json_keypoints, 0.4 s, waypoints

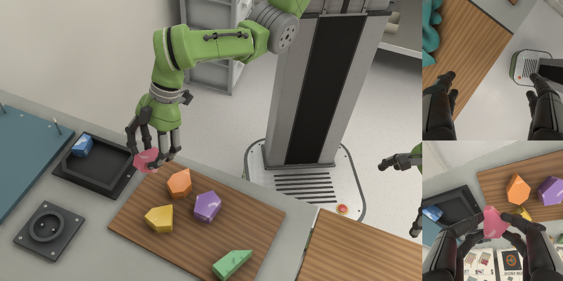R 373 -526 115, 26 -29 -92, 69 72 -3, 26, tips 18 -21 146, 18 21 146, -18 24 147, -18 -23 146. L 513 -16 127, 1 -16 -99, -99 -10 1, 126, tips 18 74 147, 18 -74 147, -18 -74 147, -18 74 147. Base. Camera 919 -422 852, -62 3 -79, 6 100 0
{"right": {"points": [342.1, -491.9, 226.1, 356.8, -542.8, 115.9, 388.8, -509.6, 114.5], "thumb": [18.3, -20.7, 146.1], "index": [18.4, 21.5, 146.0], "middle": [-18.4, 23.8, 146.6], "ring": [-18.4, -22.9, 146.4]}, "left": {"points": [511.9, 3.1, 245.0, 440.0, -23.4, 127.3, 585.3, -8.7, 125.8], "thumb": [18.4, 74.0, 146.6], "index": [18.4, -74.1, 146.5], "middle": [-18.4, -74.1, 146.5], "ring": [-18.4, 74.1, 146.5]}, "base": [0.0, 0.0, 0.000]}

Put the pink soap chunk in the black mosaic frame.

{"right": {"points": [308.3, -538.6, 225.6, 314.4, -573.2, 109.9, 345.2, -568.3, 114.3], "thumb": [18.3, -9.1, 141.9], "index": [18.4, 4.1, 139.8], "middle": [-18.4, 3.9, 140.1], "ring": [-18.4, -4.3, 139.9]}, "left": {"points": [511.8, 3.3, 245.0, 439.9, -23.3, 127.3, 585.2, -8.6, 125.9]}, "base": [0.0, 0.1, 0.000]}
